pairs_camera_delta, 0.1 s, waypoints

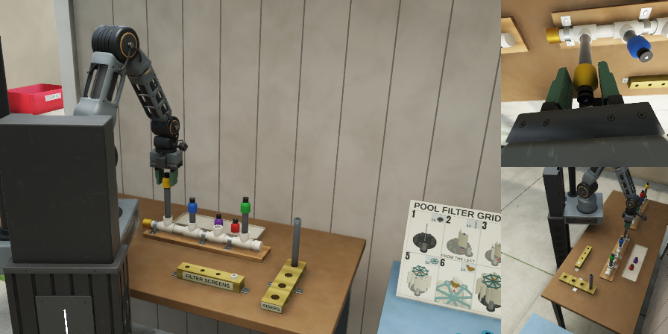R -281 45 1641, -3 95 32, 96 11 -24, 38. Base. Camera 774, 3 -95 -31

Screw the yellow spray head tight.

position x=+0 y=+0 z=+0 rotation rx=+0.1 ry=-0.4 rz=-0.1 | base forward=+0 left=+0 turn_left=+0.0
